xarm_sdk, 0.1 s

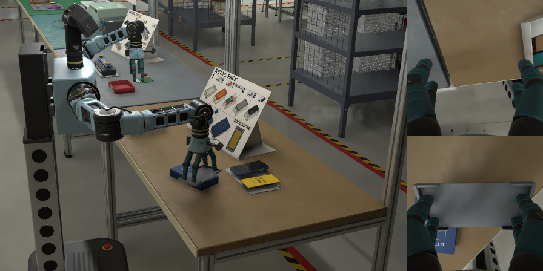R 441 -476 92, -1 -4 -100, -74 -67 3, 112, tips 18 -65 131, 19 64 132, -19 64 132, -19 -64 131. L 330 386 198, 0 0 -100, 0 -100 0, 112, tips 19 66 131, 19 -66 131, -19 -66 131, -19 66 131. Base. Camera 41 -2232 962, 21 90 -38, 97 -22 1
right.set_servo_cartesian([441.0, -475.7, 92.3, 178.3, -1.4, -47.6])
right.set_gripper_position(850)
right.move_thumb(18.5, -64.6, 131.2)
right.move_index(18.6, 63.8, 131.8)
right.move_middle(-18.6, 64.1, 131.6)
right.move_ring(-18.6, -64.4, 131.4)
left.set_servo_cartesian([330.4, 385.5, 198.0, -180.0, 0.2, 0.0])
left.set_gripper_position(850)
left.move_thumb(18.6, 66.0, 131.1)
left.move_index(18.6, -66.1, 131.0)
left.move_middle(-18.6, -66.1, 131.0)
left.move_ring(-18.6, 66.1, 131.1)
base.move(0.0, 0.0, 0.0)

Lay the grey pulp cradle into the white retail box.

right.set_servo_cartesian([426.8, -389.3, 91.7, 177.4, -0.6, -26.6])
right.move_thumb(18.4, -72.9, 127.5)
right.move_index(18.6, 77.7, 125.9)
right.move_middle(-18.6, 78.1, 124.6)
right.move_ring(-18.6, -76.6, 126.2)
left.set_servo_cartesian([330.3, 385.7, 197.9, -180.0, 0.1, 0.0])
